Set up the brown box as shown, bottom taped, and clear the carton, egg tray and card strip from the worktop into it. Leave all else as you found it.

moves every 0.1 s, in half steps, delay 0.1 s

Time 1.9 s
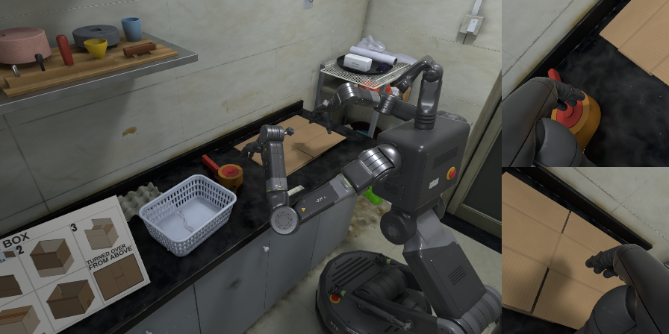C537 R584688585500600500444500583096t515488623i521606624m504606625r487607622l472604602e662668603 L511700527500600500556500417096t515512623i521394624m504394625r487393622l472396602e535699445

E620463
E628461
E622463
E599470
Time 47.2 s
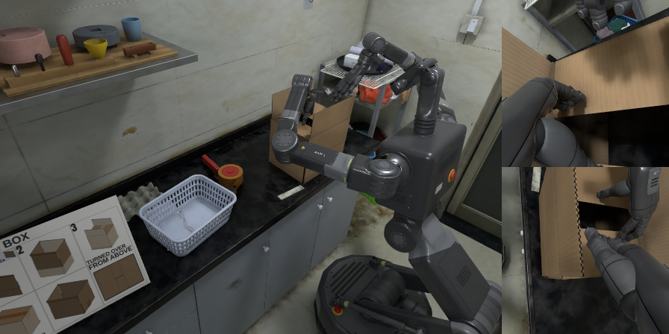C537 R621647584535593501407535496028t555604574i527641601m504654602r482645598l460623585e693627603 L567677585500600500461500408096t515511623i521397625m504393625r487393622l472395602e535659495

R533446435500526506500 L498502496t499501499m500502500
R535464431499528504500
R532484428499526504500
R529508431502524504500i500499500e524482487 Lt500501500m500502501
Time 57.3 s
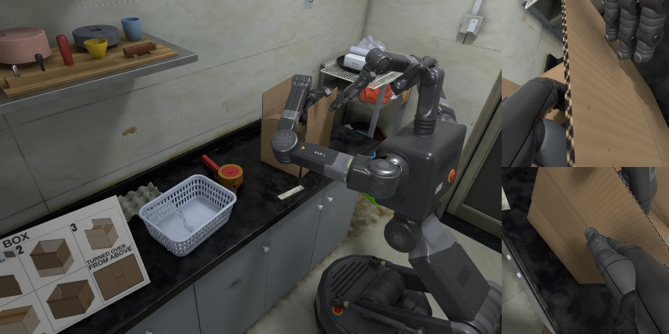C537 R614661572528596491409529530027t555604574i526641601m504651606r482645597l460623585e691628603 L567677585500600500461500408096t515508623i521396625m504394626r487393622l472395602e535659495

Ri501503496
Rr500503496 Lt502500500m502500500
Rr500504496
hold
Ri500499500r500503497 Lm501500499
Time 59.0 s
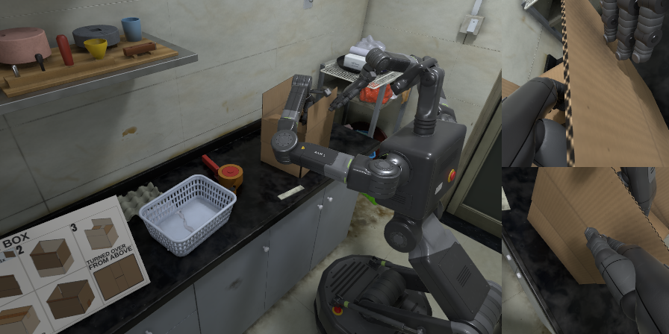C537 R614661572528596491409529530027t555604574i526640601m504651605r483645597l460623585e691628603 L567677585500600500461500408096t516508623i521396625m504394625r487393622l472395602e535659495

Ri501503496r499501499 Lm499499500
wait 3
Ri500503496
Rr500501499
Rr500501500
hold
hold
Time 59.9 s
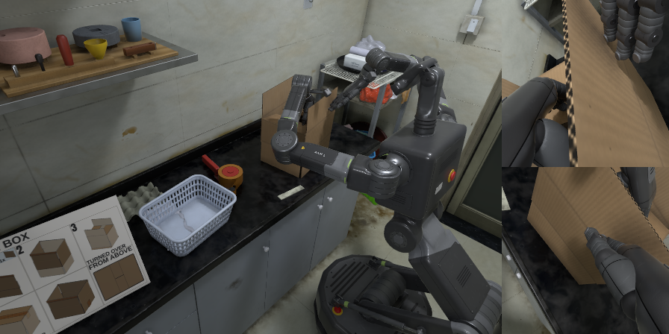C537 R614661572528596491409529530027t555604574i526640601m504651605r482645597l460623585e691628603 L567677585500600500461500408096t516508623i521396625m504394625r487393622l472395602e535659495

hold
Rr499502498
Lm499499501
hold
Rr499502497
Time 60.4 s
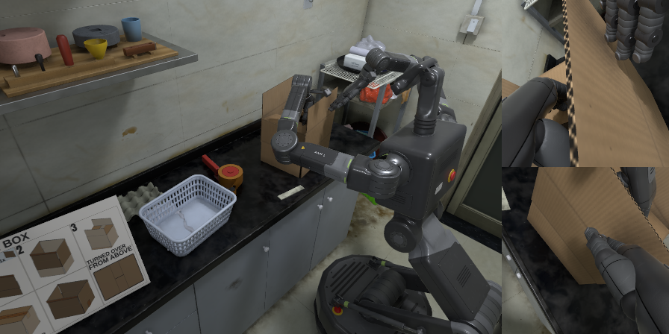C537 R614661572528596491409529530027t555604574i526641601m504651605r482645598l460623585e691628603 L567677585500600500461500408096t516508623i521396625m504394626r487393622l472395602e535659495

Rr499501498
Rr499502496
hold
Rr500503496 Lm499499499
Rr500502496 Lt501500500
R504490501500496500500r500502496
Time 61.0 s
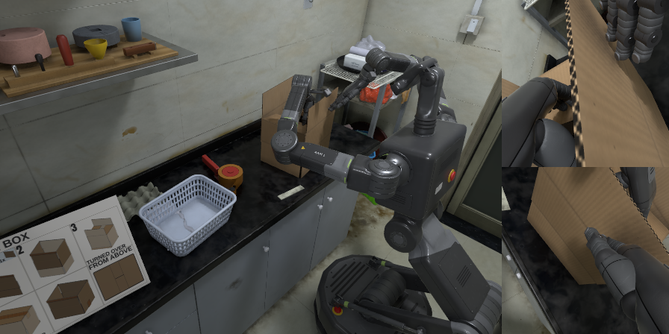C537 R614661572528596491409529530027t555604574i526641601m504651605r482643600l460623585e691628603 L567677585500600500461500408096t516508623i521396625m504394626r487393622l472395602e535659495

R517474511500486500500i500499500m500503496r500501498 L500500497m500499500
R527460518500478500500i500503496r500500499 L500496497
R529456516500476500500r500500499 L500490497
R523460513500480500500r500500499 L500476497
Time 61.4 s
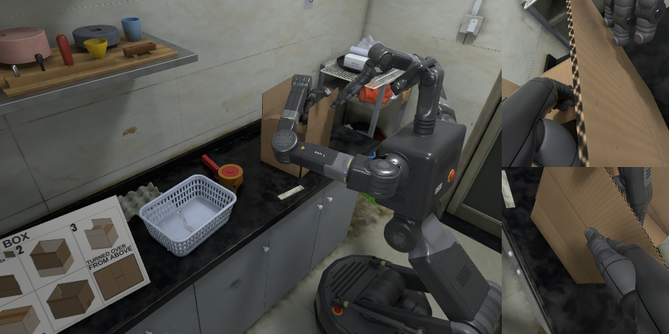C537 R617656574528596494407529521026t555604574i526639603m504651605r483642602l460623585e694628603 L567677585500600500461500408096t516508623i521396625m504393625r487393622l472395602e535659495

R514468508500488500500r500504495e510492495 L500460497
R507476501501494499500 L500450497500502500500
R503480497i500499500 L497442500
R500484497i501503496 L492446503500502500500t499500500m500501500
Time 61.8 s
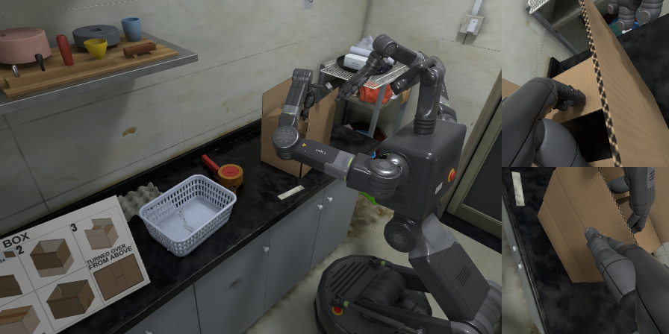C537 R621649577529596497405529511027t555604574i526641601m504651605r483641602l460623585e696627602 L567668585500600500460500408096t517509623i521396625m504392625r487393622l472395602e537653497

R499488499 L482454510500506500500t499502500
R500490497 L472466518500510500500t498503500
L463478525501514499500
Ri500503496 L456490530500516500500
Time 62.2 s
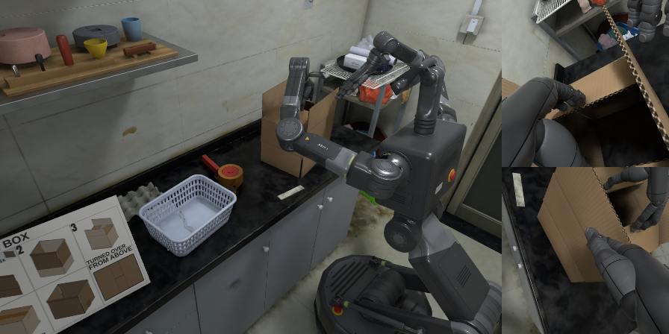C537 R621647577529596497405529511027t555604574i527641600m504651605r483642602l460623585e696626602 L563659588500600500455500411096t515511623i521396625m504393625r487393622l472395602e541648502

Ri500499500 L454498531501516501500t500501500
Ri500503496 L461504527501516501500
L472516518501512501500
L482528510500506500500
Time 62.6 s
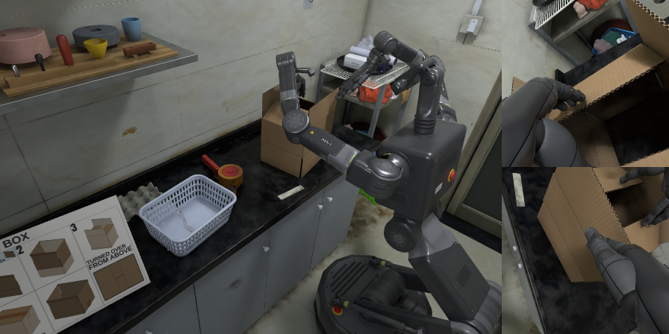C537 R621647577529596497405529511027t555604574i526640602m504651605r483642602l460623585e696626602 L554660595500600500445500417096t515513623i521396625m504393625r487393622l472395602e547645508

L489540503500502500500
Ri500499500 L494548500
Ri500502497 L497552497t500499500i500498499e484530491
Ri500503496 L500552497
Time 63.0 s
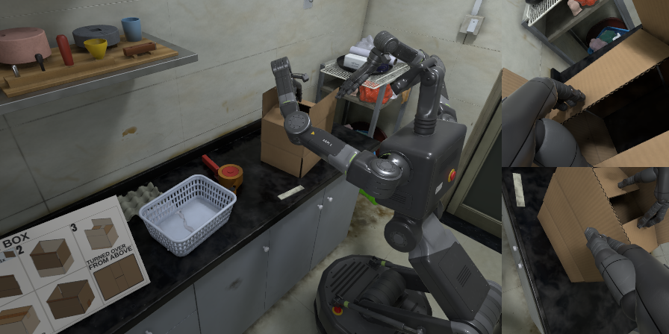C537 R621647577529596497405529511026t555604574i526639602m504651605r483642602l460623585e696626602 L552669596500600500443500418096t515513623i521396625m504393625r487393622l472395602e546650507

L500552497m501500500
L500546497i500497499
L500526497
hold
